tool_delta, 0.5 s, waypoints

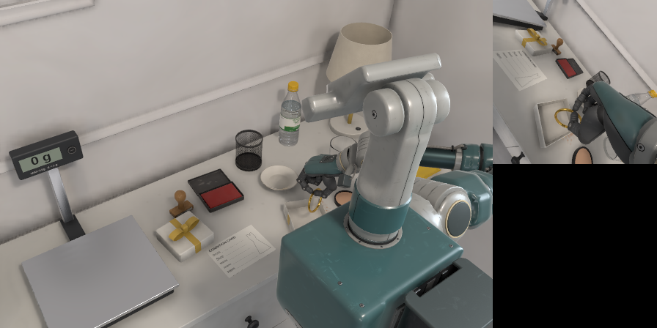R 184 860 894, -7 100 6, -85 -8 52, 0, tips 18 37 106, 19 53 108, 6 44 64, -10 42 57, -22 41 52. Camera 965, 1 65 76, 100 -2 0

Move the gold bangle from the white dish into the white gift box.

R500502543500500503500t501504498i501496498m500500500r500500500l501499501
